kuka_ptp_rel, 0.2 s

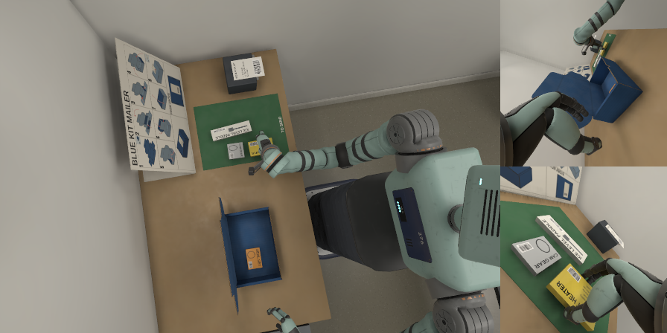R joints 17 2 4 108 22 -150 130, 407 -338 27, 0 0 -100, 5 -100 0, 53, tips 13 9 104, 17 77 107, 3 72 105. L joints 18 33 4 113 97 -88 -33, 474 224 143, 47 -16 -87, -23 93 -29, 40, tips 13 -13 105, 18 -65 105, 3 -66 105. Torso joints 313. Base. Camera 516 -93 1209, -5 -15 -99, -98 18 2

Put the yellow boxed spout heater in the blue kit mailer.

R: PTP_REL {A1 1.60, A2 -1.94, A3 0.24, A4 4.83, A5 0.76, A6 -3.77, A7 -5.27}
R: GRIP(37.9)
L: PTP_REL {A1 0.01, A2 -0.01, A3 -0.03, A4 0.04, A5 -0.04, A6 0.00, A7 0.05}
L: GRIP(39.9)
